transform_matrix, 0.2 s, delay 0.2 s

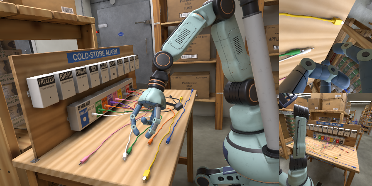R 302 409 93, 12 59 -80, 17 78 60, 33, tips 0 28 102, 20 11 146, -20 12 147. Base. Camera 103 909 371, 37 -89 -26, -93 -36 -8
matrix: -0.979 0.166 0.121 0.302 0.205 0.781 0.590 0.409 0.003 0.602 -0.799 0.093; gripper: 0.033; thumb: 0.000 0.028 0.102; index: 0.020 0.011 0.146; middle: -0.020 0.012 0.147
base: 0.000 0.000 0.000

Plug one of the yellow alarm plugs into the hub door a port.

matrix: -1.000 -0.007 -0.003 0.277 -0.008 0.791 0.612 0.462 -0.002 0.612 -0.791 0.078
